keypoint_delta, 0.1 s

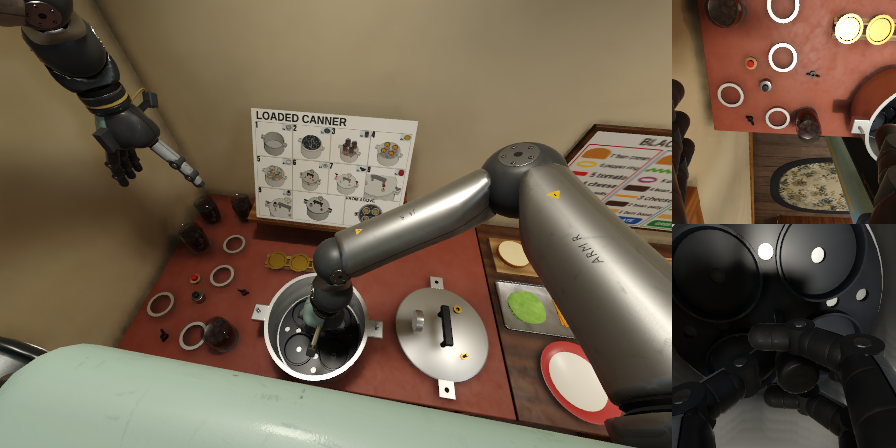R -40 679 193, -14 99 3, -97 -14 21, 13, tips 0 -13 141, 23 -11 130, 0 18 142, -23 -8 129. L -353 363 394, 0 100 0, 99 0 -16, 126, tips 0 76 145, 23 -74 147, 0 -74 147, -23 -74 147. Base. Camera 1587, 0 80 60, 100 0 0

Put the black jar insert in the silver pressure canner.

R500500501515502496485498503t500486503i500507505m500503499r500507505 L500500500 B500500500
